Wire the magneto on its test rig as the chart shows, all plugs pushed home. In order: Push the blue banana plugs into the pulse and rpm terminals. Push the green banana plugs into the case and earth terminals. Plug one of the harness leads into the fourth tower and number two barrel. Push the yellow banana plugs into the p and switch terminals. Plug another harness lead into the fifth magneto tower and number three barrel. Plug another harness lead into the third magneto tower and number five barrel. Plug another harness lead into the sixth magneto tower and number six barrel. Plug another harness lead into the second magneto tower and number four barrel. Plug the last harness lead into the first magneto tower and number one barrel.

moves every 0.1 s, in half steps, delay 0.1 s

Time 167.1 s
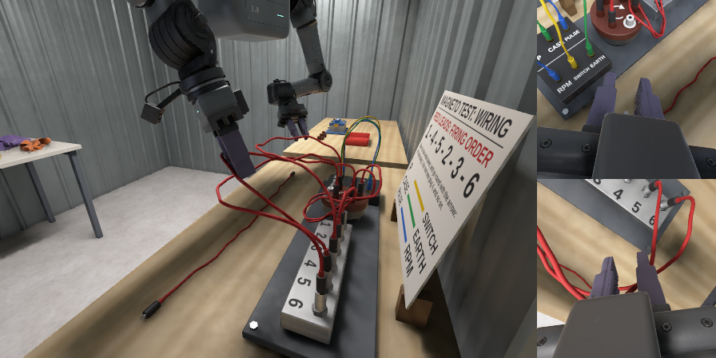C522 R490535346537593491534477409024e408434387 L529547457526562426404507473025e561506564

hold
hold
hold
hold
hold
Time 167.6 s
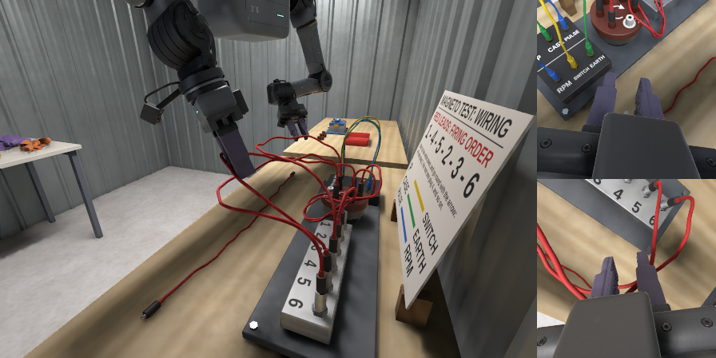C522 R490535346537592491534477409024e408434387 L529547457526562426404507473025e561506564

R501506494
R520516496
R540512511
R558508530
R560498539
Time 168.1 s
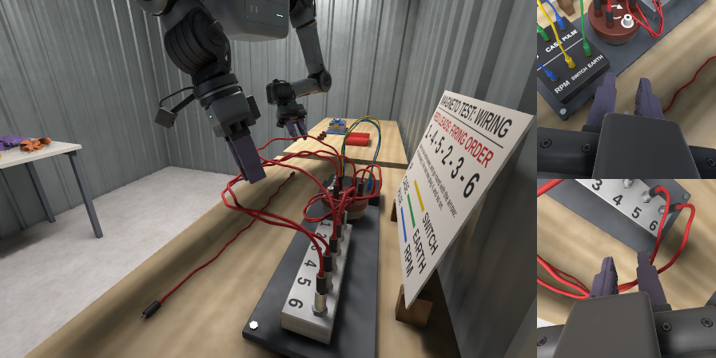C522 R496537348535593490533477408025e411438386 L528547457525562426404507473025e561506564

R549486537
R531474529
R518468519
R509478508
hold
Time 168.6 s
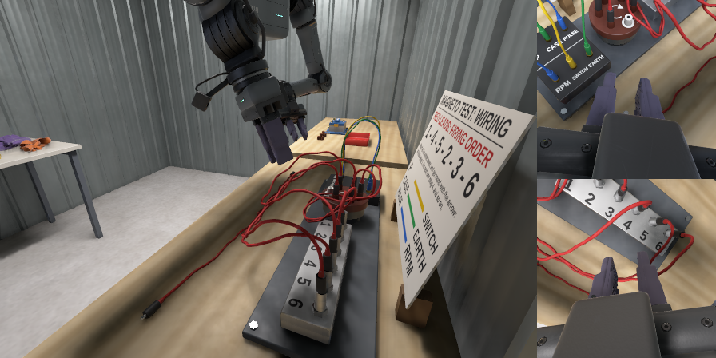C522 R506531355535593489533477408025e415441384 L528547457526562426404507473025e561506564

hold
R500500500
hold
hold
hold
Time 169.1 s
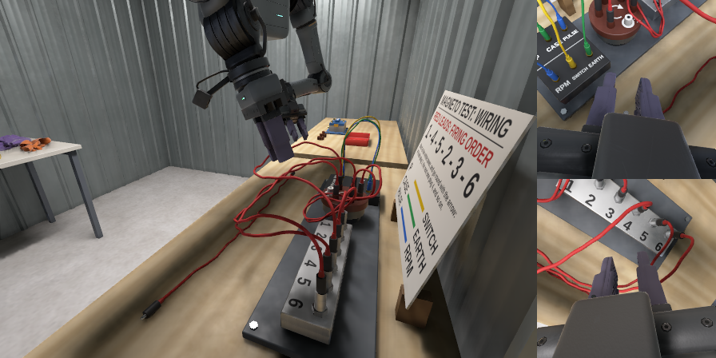C522 R506531355535593489533477408025e415441384 L528547457526562426404507473025e561506564

hold
hold
hold
hold
hold
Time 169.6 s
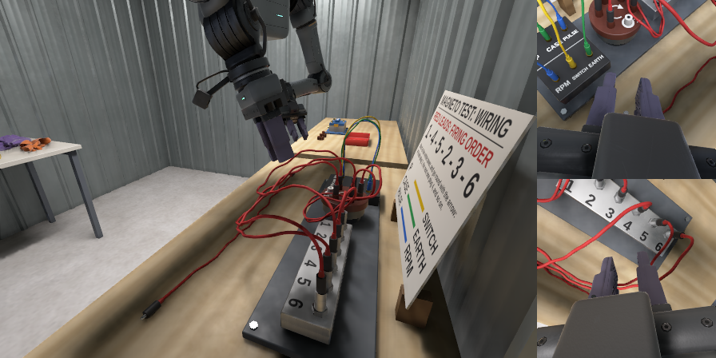C522 R506531355535593489533477408025e415441384 L528547457526562426404507473025e561506564

hold
hold
hold
hold
hold
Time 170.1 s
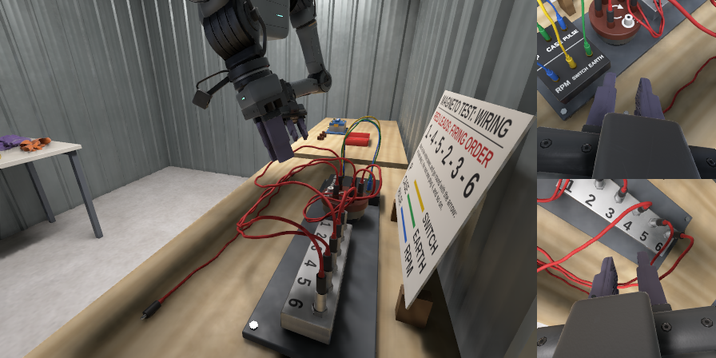C522 R506531355535593489533477408025e415441384 L528547457526562426404507473025e561506564

hold
hold
hold
hold
hold
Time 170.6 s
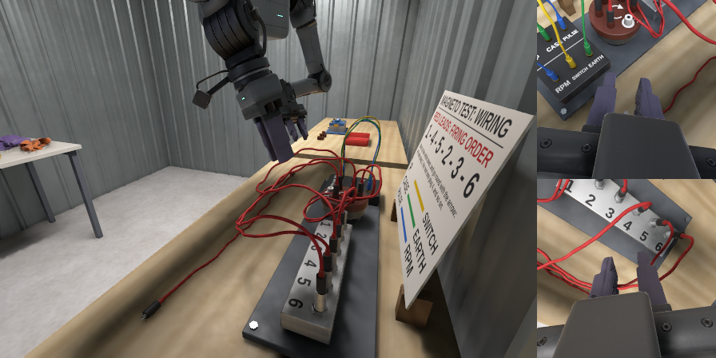C522 R506531355535593489533477408025e415441384 L528547457526562426404507473025e561506564

hold
hold
hold
hold
R475478492490500503500 L497496505513506500500
R448458481479498507500 L492492512524512498500
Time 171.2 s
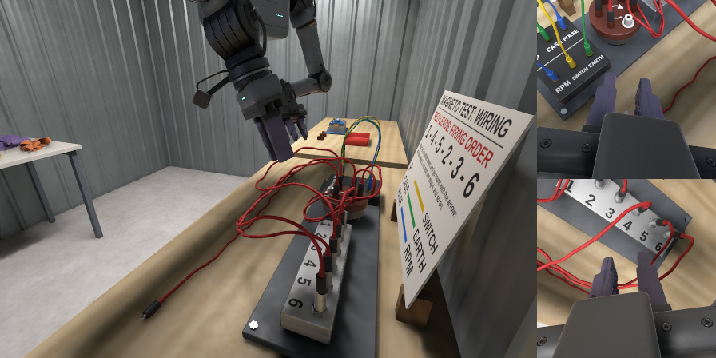C522 R506531355535593489533476409025e415441384 L528547457525563426404507474025e561506564

R423452473472496507500 L487498519529514497500
R410456473469494507500 L486508524530514499500
R400466473469494510500 L486514527530514499500
R396480474469490513500 L489518527530514499500
R396496474469488515500e456444544 L489522527530512499500
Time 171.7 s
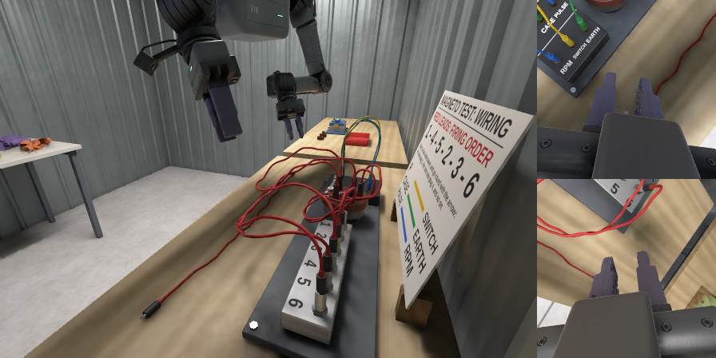C522 R482519348529589465540455420025e400424392 L525548463517581443402514490025e561506561

R396512477471486518500 L489524527530512499500
R401528478475484520500 L489528527530514499500e514494470
R408544482478482523500 L492530528530514499500e513494484
R419560486480482526500 L496532527529514497500
R426572488483482530500 L492534528528514500500
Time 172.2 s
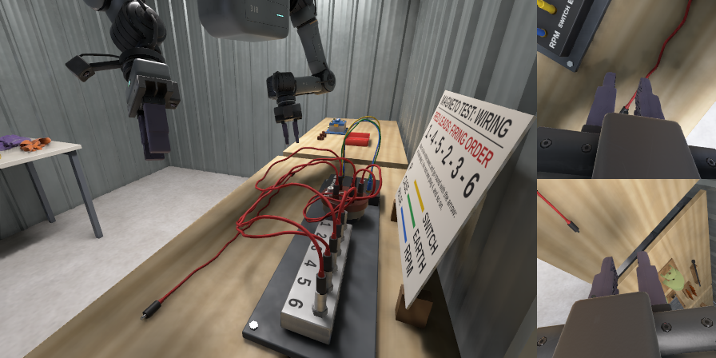C522 R455527342518583447561448440025e393413401 L522556471513593467402517507025e563506554

R438584491487484531500 L493538526528514500500
R449594495491488533500 L494540528530514499500
R467602498494490534500 L499542524530514499500
R483604498497492534500 L499544524528512500500
R496604501498496535500 L498546525528512500500
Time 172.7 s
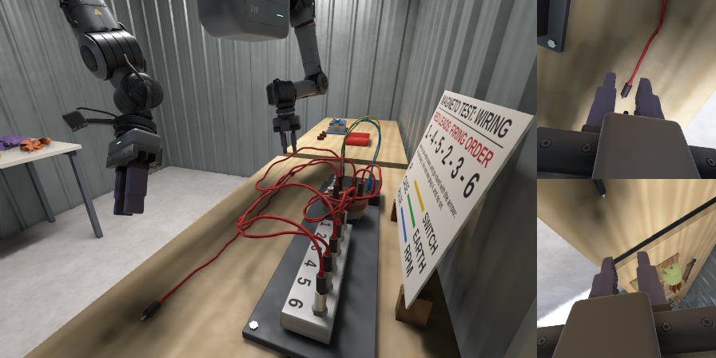C522 R441552340500581441582466454025e399427393 L521567478511599492404513525025e556509555

R511602501500498534500 L502548524528514500500
R530596501502500534500 L505546525528514500500
R544584503502504534500e587606486 L505544525530514499500
R548560502502504527500 L506540523530512499500
R543538499500504518500 L508532522526512500500
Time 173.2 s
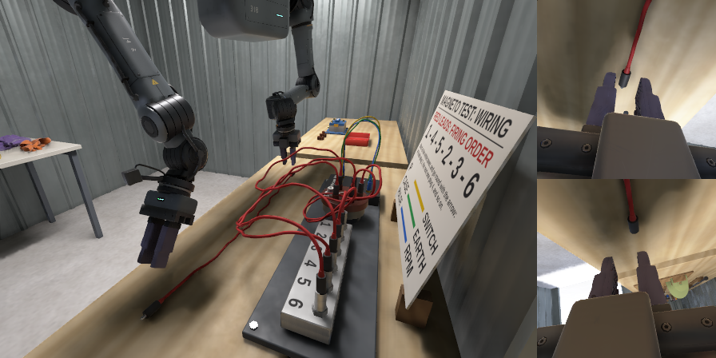C522 R447578341475577441589494455025e417456388 L521580485513597519408504540025e546511553

R521520501500504510500 L501518514516508500500
L499506506506502501500
hold
hold
R492506481493500504500 L507506512506500495500
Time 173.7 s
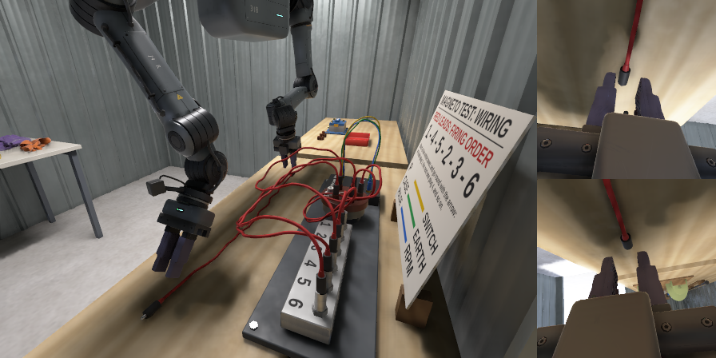C522 R450582341469575442588500453025e425464388 L522583488513595528410500544025e544511550

R482514463486500509500 L513516523514500491500
R481524461485500507500 L513522523515498493500
R482528466487500506500 L509528521513498494500
R485530476491500505500 L506532516509500495500
R492530484493500504500 L505530509506500498500
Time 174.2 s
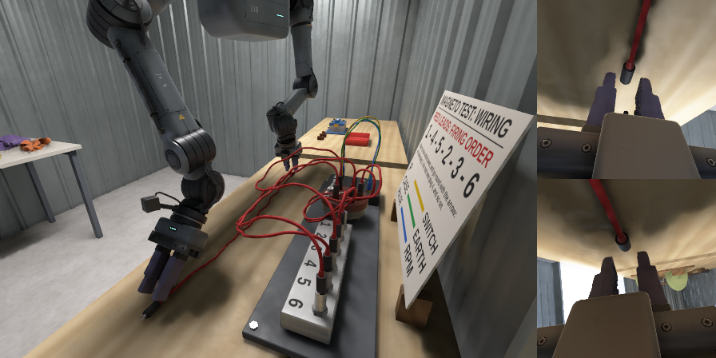C522 R446588332465567434588500453025e431470389 L525589493519590539410500543025e543511548

R496526493 L504524505
R500520500 L501520502
R500510500 L498512501
hold
R499500498
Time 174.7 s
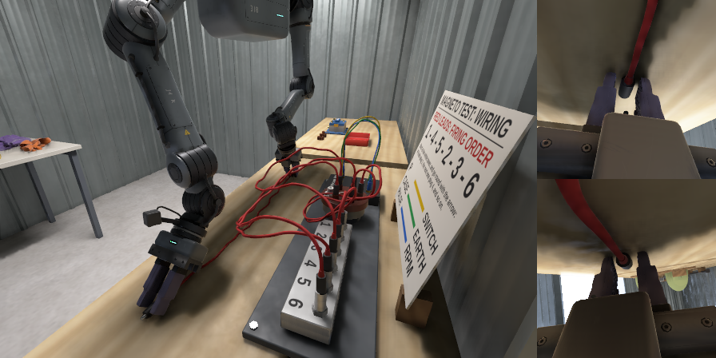C522 R445593331464565433588500453025e436476392 L525594494519589541410500543025e539511547

R497500500500500500475 L500502500500500500475
hold
hold
hold
hold
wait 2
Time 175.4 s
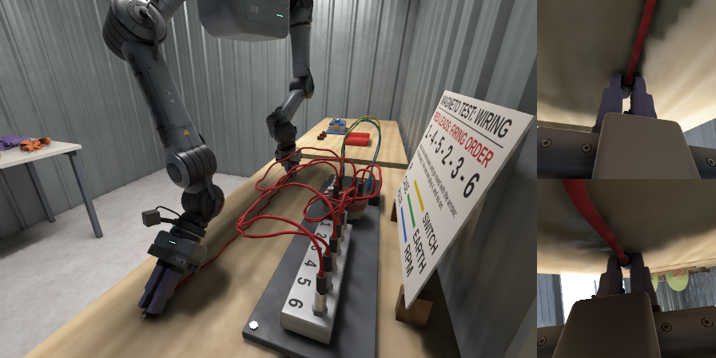C522 R445593331464565433588500453013e435476392 L525594494519589541410500543013e539511547

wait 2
Le502500509
Le503502516
Le503500516
Le500500516
hold
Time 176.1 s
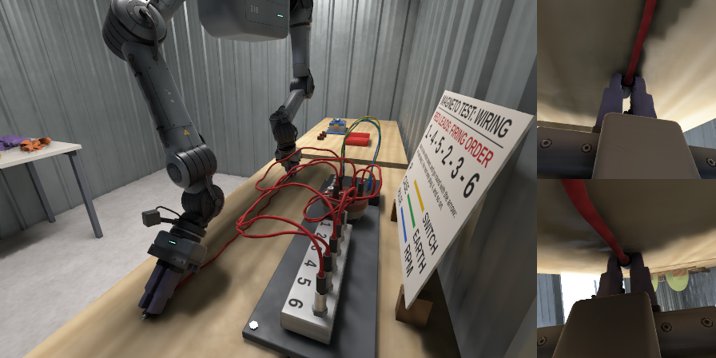C522 R445593331464565433588500453013e435476392 L525594494520589541410500543013e539512549

Le499500511
hold
Le495500509
hold
hold
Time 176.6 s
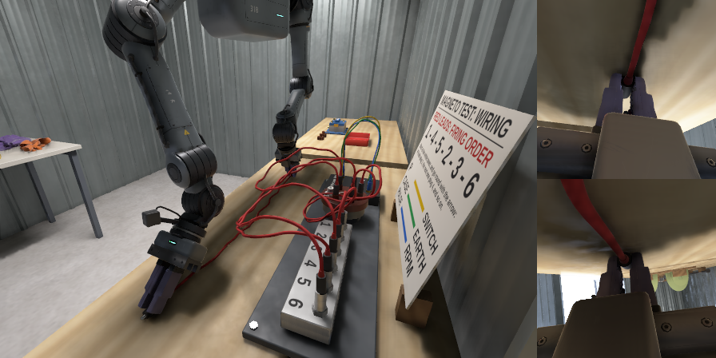C522 R445593331464565433588500453013e435476392 L525594494519589541410500543013e539512552

Le490502498
hold
Le490500490
hold
R502494499 L503496500e492500494
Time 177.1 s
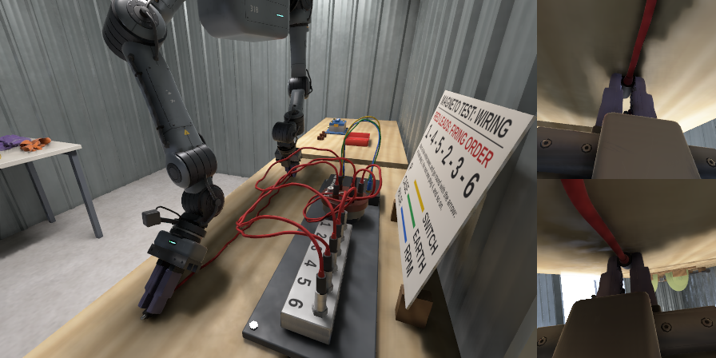C522 R445593331464565433588500453013e435476392 L525594494519589541410500543013e536512552

R500486500 L503488500
R499476498 L500476500
R500470500 L499468498
R497458503502500496500 L500458497490500500500e486500527
R494446508506500492500 L499446493475498505500
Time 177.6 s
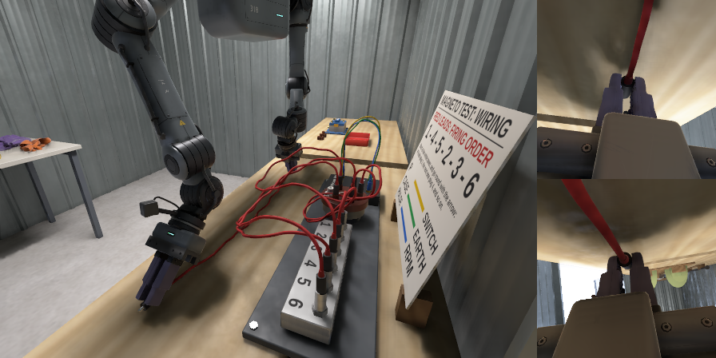C522 R445588331464565433588500453013e432472390 L525589494519589540410500543013e534512553

R492432512513500487500 L498440491469496510500
R496420517514502483500 L498436488468496508500
R501412517513502481500 L498436481467496507500
R509412521515502480500 L495438478465496508500
R519414523515504477500 L494440477465496508500
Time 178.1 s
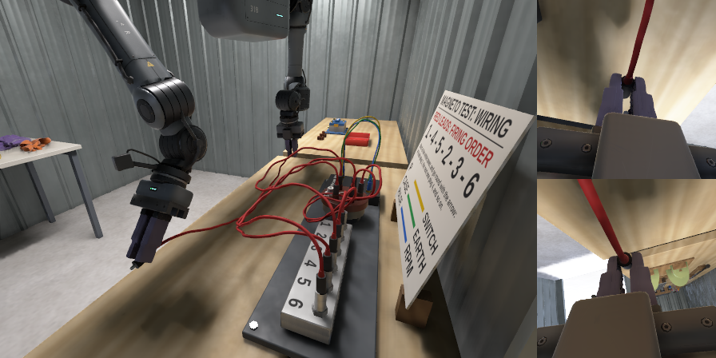C522 R444566335474576441587492452013e416452387 L525571490511599511408506539013e533510568

R527416527517504476500 L494440474465496508500
R537420529517504473500 L495440468465496508500
R544424528516506472500 L495442465464496506500
R551430531516508472500 L495446463464494506500
R557436531517508470500 L495448460465494505500
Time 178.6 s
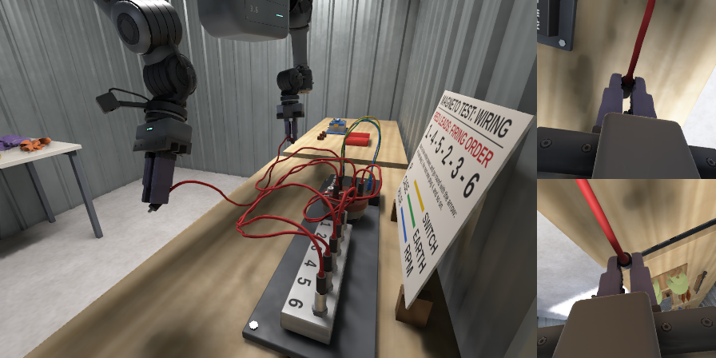C522 R454543343492588453581479446013e404432390 L523554482505597477406512532013e542508577

R551448528514508476500 L494456464470496504500
R545462520510506481500 L497466468475496505500
R542470520509506482500 L497472471478496505500e625448438
R539472519509506482500 L494474471478496502500e623434417
R540476517509506482500 L500476472480496501500e611424401
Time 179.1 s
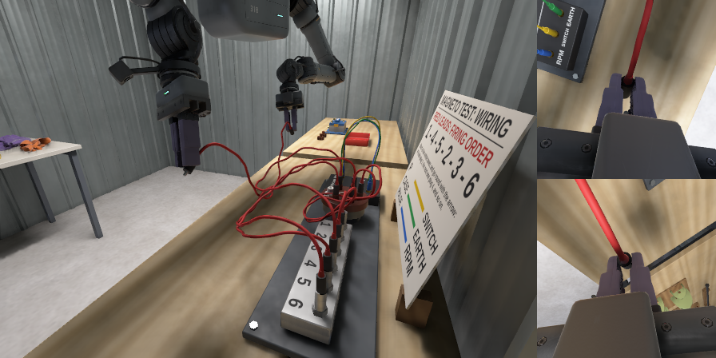C522 R467531350508593463572469438013e401425392 L521543472503588453404516524013e577498566

R540480517507506484500 L500478472481496502500e589418388
R541480518507508484500 L500478469481494502500e568412374
R549480522510510481500 L501478463477492501500e542404349
R556480524511510478500 L501480457474492500500e511394325
R553482521509508480500 L508482460474490500500e483396328
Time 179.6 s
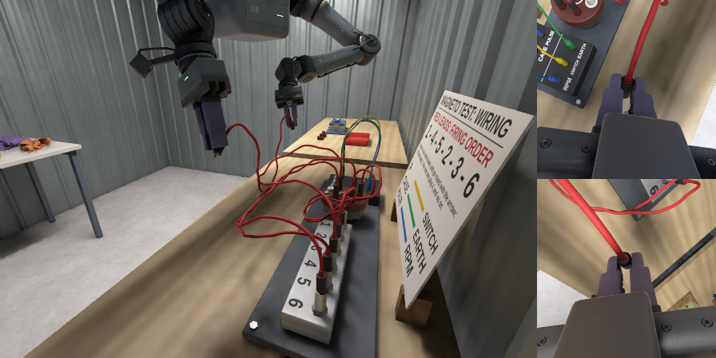C522 R479525355522593470560463429013e400424393 L520537463505577437403518514013e599475532

R543488514506508485500 L512486464482492500500e466434380
R533496515505506488500 L504492473487492500500e463498445
R531496516505506488500 L506492472487494500500e461548491
R530494514507506489500 L504494473486494501500e465560508
R546496519507510486500 L511494460480490501500e460556505
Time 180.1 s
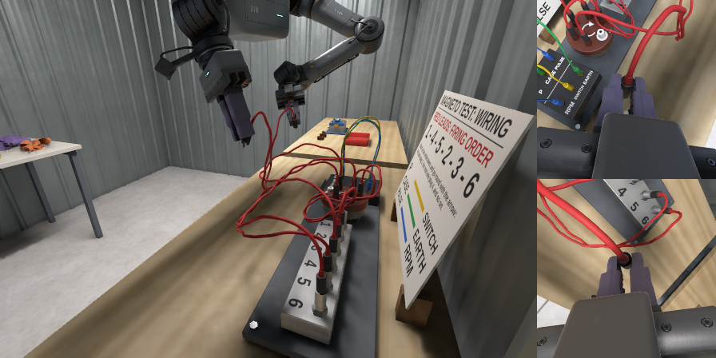C522 R490522360532591473550460423013e401426392 L522533455509566425402519505013e593466508

R569498524509514480500 L516494438474484500500e458560511
R581506529514516476500 L522502425470478501500e461570532
R585512531515518477500 L526512422470476504500e463574549
R585520531515518477500 L535524422475476508500e463570556
R585528531515518477500 L542538422482476510500e460564556
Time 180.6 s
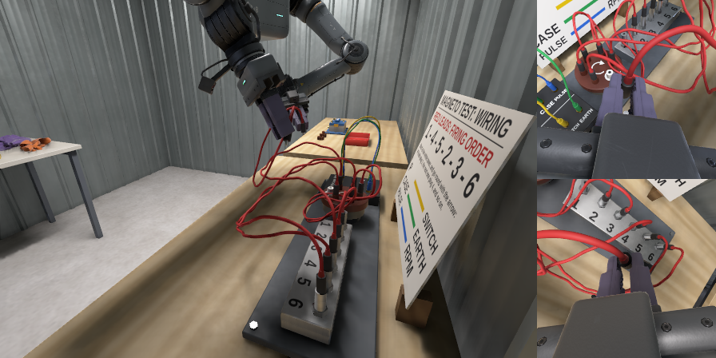C522 R511524367546586478530461413013e408434387 L527534436522546414403516483013e582483514

R583538528516520479500 L545554432489478512500e465548542
R578544526517520483500e553552485 L548566445494480515500e475528523
R574552524519518485500 L547562459500484516500e486516514
R567560522519518485500 L538552477503490513500e495510512
R557570523520518486500 L525550487503494510500e495508509
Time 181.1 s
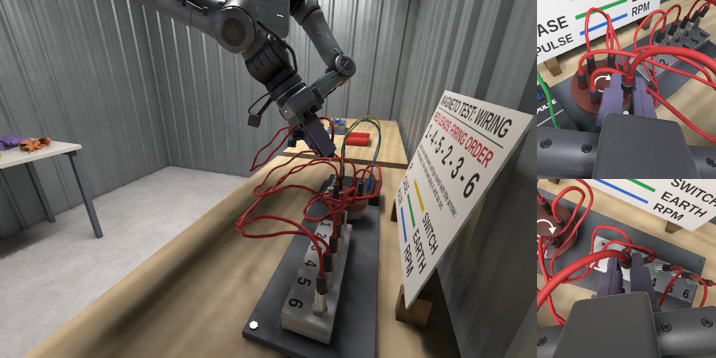C522 R533536374557580482507473404013e422449383 L539549420533543416407503464013e574494522

R549578519521518488500 L516550484e486508501
R536580512522518489500 L511544475
R521580506522516492500 L511536473
R507572505519512492500 L510526474
R498556501515510493500 L509520480
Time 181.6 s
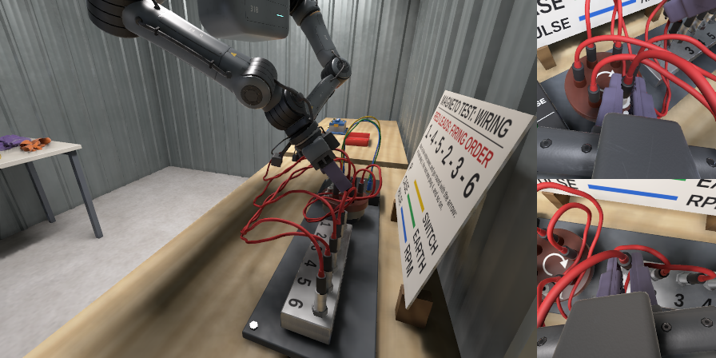C522 R543558378563577489489494401013e433465385 L543560414533545417407500463013e570497522

R494536499509506498500 L505512488
hold
L500500497
hold
hold
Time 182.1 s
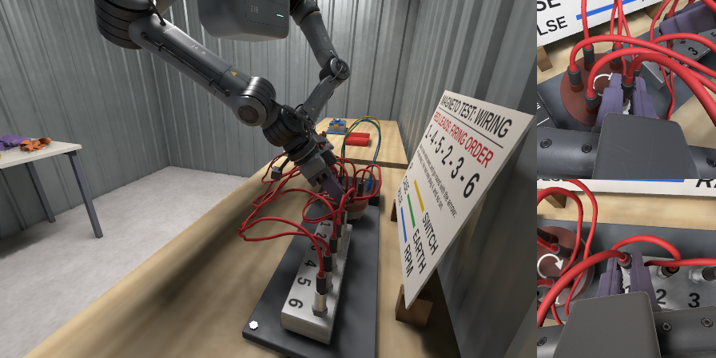C522 R543564378564576491486500401013e435469388 L544562411533545417407500463013e568497521

hold
hold
hold
hold
R499508498 L500508500
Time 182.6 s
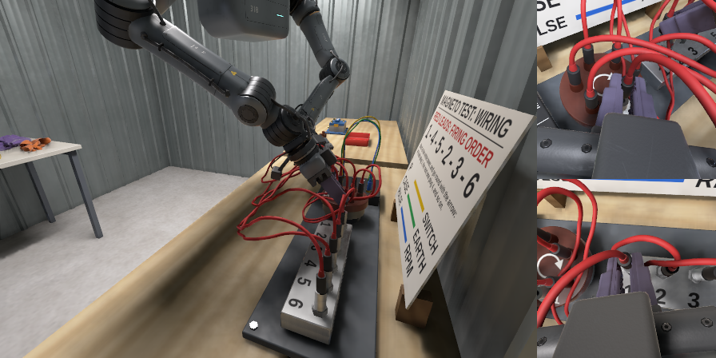C522 R543564378564576491486500401013e435469388 L544562411533545417407500463013e568497521

R499516498502500499500 L497514500
R498518501 L497514500
R500512500 L500512500
R500510500500500503500 L501512502
R498512501 L498512501
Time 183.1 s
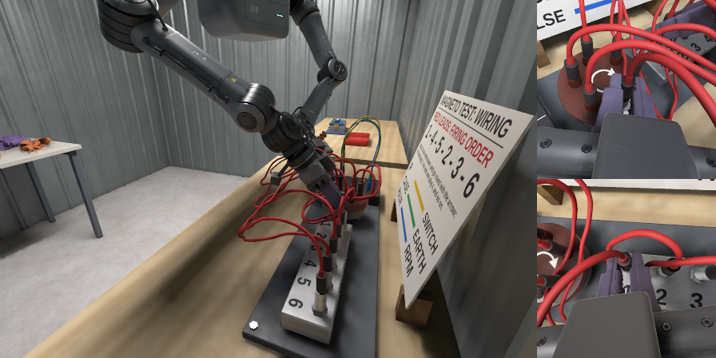C522 R543568378564576491486501401013e435471388 L544566411533545417407500463013e565498521

R496514501 L500514503503500500500
R494516502500500503500 L501516504
R491520502 L502518506506500501500
R488524505501502504500 L501522507
R487528506501502507500 L502522509506500501500e502500499
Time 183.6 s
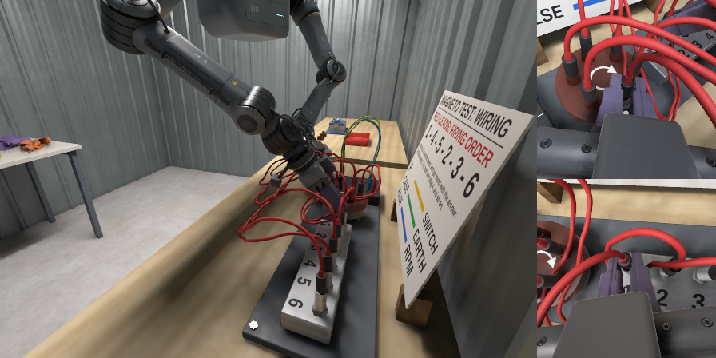C522 R543569378564576491486501401013e436472389 L544568411533546417407500463013e564499521

R485528504 L500520510507500502500e504498499
R484524506 L500522510
hold
hold
R491512502501500504500 L501512504503500500500
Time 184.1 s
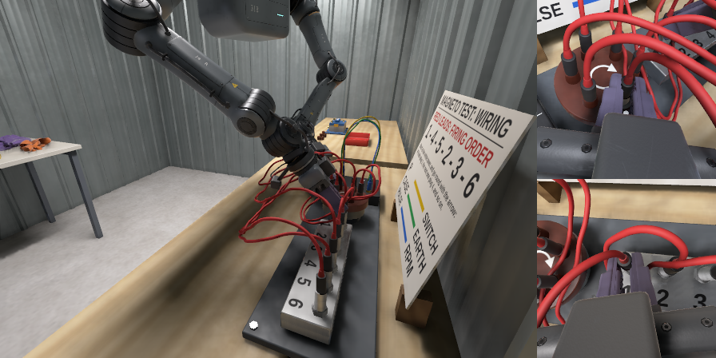C522 R543570378564576491486501401013e436472389 L544568411533545417407500463013e564498520

R497504500501500502510 L500504500500500500510
R499502498500500500509 L500502500500500500509
hold
hold
R502496499 L500498500
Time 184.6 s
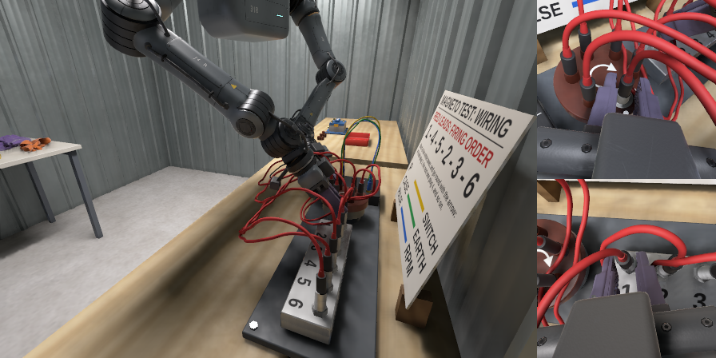C522 R542570378565576491486501401023e436473389 L544568411533545417407500464022e564499520

R496490501 L496492508
R487480503 L494484518
R478470502e475470489 L489476527
R474458503 L485470535
R467446501 L486466543
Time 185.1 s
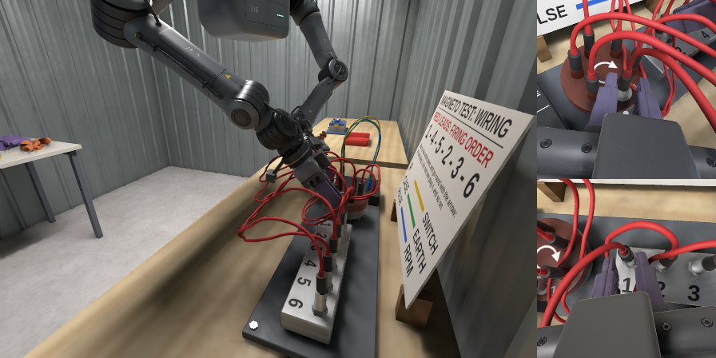C522 R539564378564576491485501401022e433469388 L542564416533545417407500463022e567498523

R460438502 L488464549e530492517
R458428496 L491460552
R457422489 L494454556
R452424483 L495450563
R454428476 L495446566e517504549
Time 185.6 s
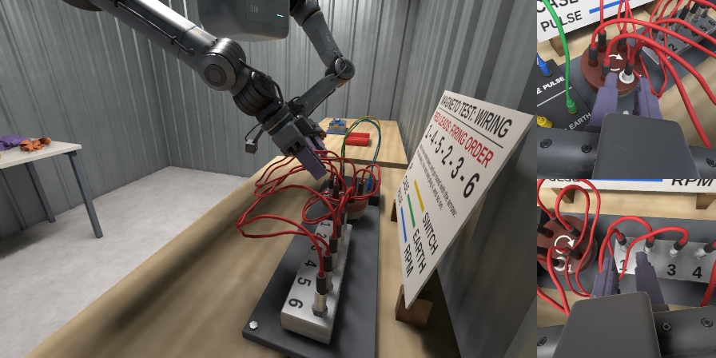C522 R527545377564576491485500401022e419454386 L539552431532545417407500464022e575496529

R456438469 L494440565500500500500e500520572
R458448465 L494440562e486526584
R466462465 L496446552e480522573
R476476471 L499456537e482514554
R488488482 L500476518e487508529
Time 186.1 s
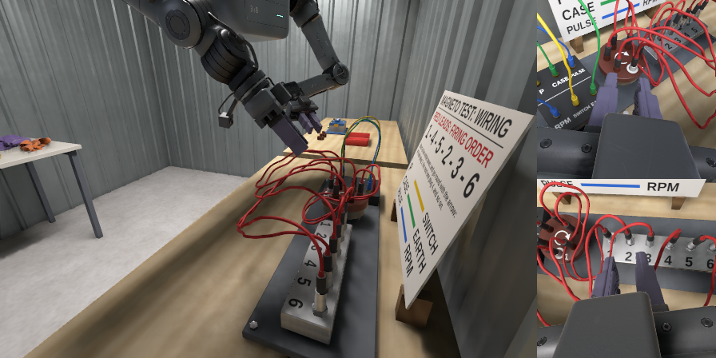C522 R516530368564576491485501401022e409438387 L538537447532546417407499464022e576500547

L499494506
hold
hold
R479490487504500505503 L497504503507506505503e510494512
R454478473505502509500 L494508505515512511500
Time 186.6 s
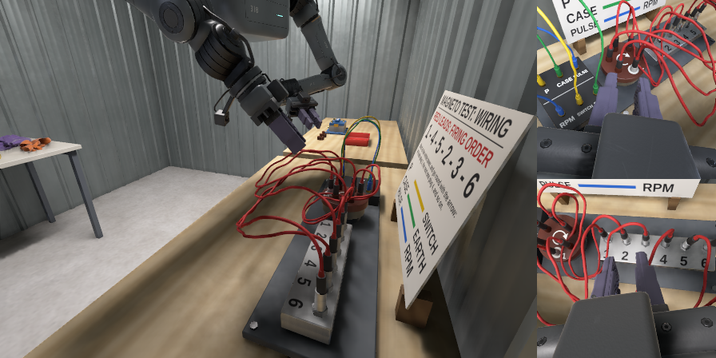C522 R515529367564576492486501401022e408437388 L537535449531546417407499464022e574501551

R440468461505504512500 L492508509520514515500
R432464458505502512500 L488506517520512515500
R425464453505502512500 L485504523521510513500
R419470455504500515500 L482504525523508515500
R417480459503500516500 L480502529523504515500
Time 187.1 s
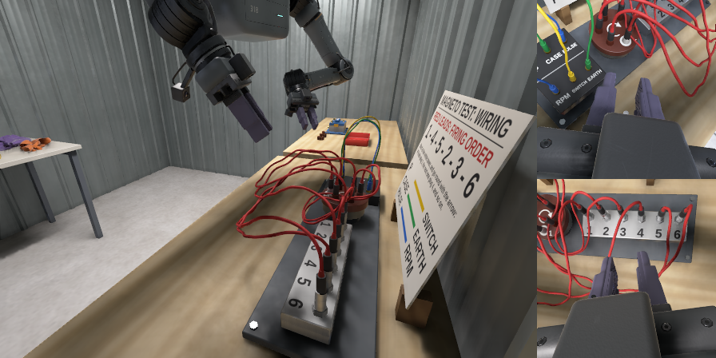C522 R498521356556582493483503401025e401426392 L535537453517563424404493473025e583495556

R414494462503500516500 L477502535523500512500
R411516467502500519500 L473506540525498508500
R413532473501498520500 L470506543526494507500
R424548483500498518500 L469506544524490504500
R436556491498498517500 L472508541523488499500
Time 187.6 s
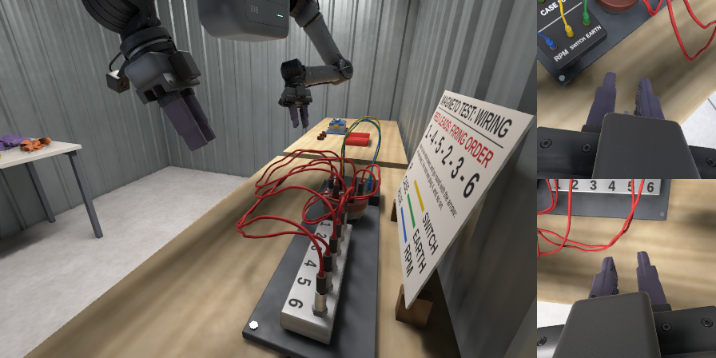C522 R472523346540591496484503401025e398420394 L527538464510581443405490469025e583495558

R457554499499496514500 L485508538522486495500
R477544506499496511500 L491508533519484492500
R489526506 L498504520512490493500
R497508503500500503500
hold
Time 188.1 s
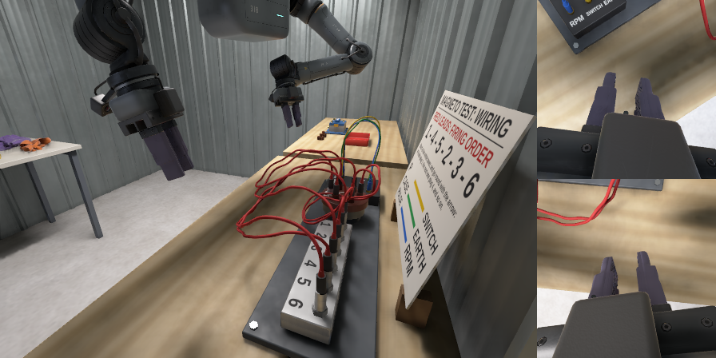C522 R464534346532595496486500401025e400423393 L524539472519588456409500459025e590483527

hold
hold
hold
hold
hold
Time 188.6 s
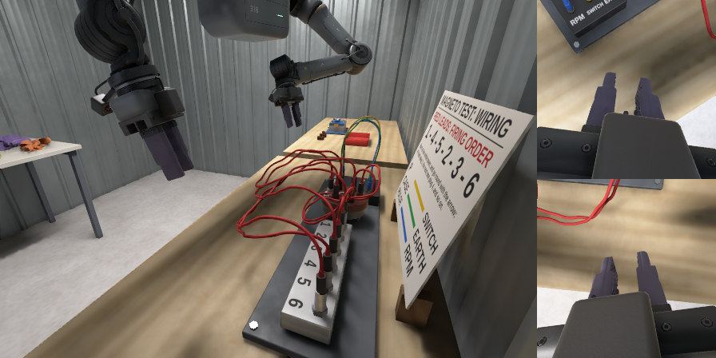C522 R464534346531595496486500401025e400423393 L524540472520588457409500458025e590484527

hold
hold
hold
hold
hold
